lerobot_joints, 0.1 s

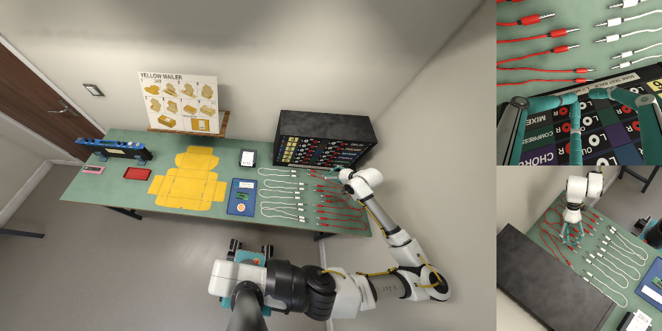R joints 44 79 -41 118 76 -64 -16, 600 -396 973, 49 21 -85, 48 75 46, 13, tips 0 -10 200, 19 11 199, -7 -3 198. Torso joints 351. Base. Camera 74 0 1861, 50 9 -86, 16 -99 -1
{"j1.pos": 44.0, "j2.pos": 78.8, "j3.pos": -40.8, "j4.pos": 118.4, "j5.pos": 75.8, "j6.pos": -64.4, "j7.pos": -16.4, "grip.pos": 8, "thumb_x.pos": 0.0, "thumb_y.pos": -9.8, "thumb_z.pos": 199.7, "index_x.pos": 19.1, "index_y.pos": 10.9, "index_z.pos": 199.2, "middle_x.pos": -6.8, "middle_y.pos": -3.0, "middle_z.pos": 198.1, "t1.pos": 351.3, "forward.pos": 0.0, "left.pos": 0.0, "turn_left.pos": 0.0}

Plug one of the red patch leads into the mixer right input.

{"j1.pos": 48.0, "j2.pos": 72.3, "j3.pos": -42.2, "j4.pos": 112.5, "j5.pos": 76.7, "j6.pos": -72.0, "j7.pos": -27.5, "grip.pos": 7, "thumb_x.pos": 0.0, "thumb_y.pos": -8.9, "thumb_z.pos": 200.0, "index_x.pos": 19.3, "index_y.pos": 10.7, "index_z.pos": 199.1, "middle_x.pos": -2.1, "middle_y.pos": -5.4, "middle_z.pos": 196.9, "t1.pos": 351.3, "forward.pos": 0.0, "left.pos": 0.0, "turn_left.pos": 0.0}
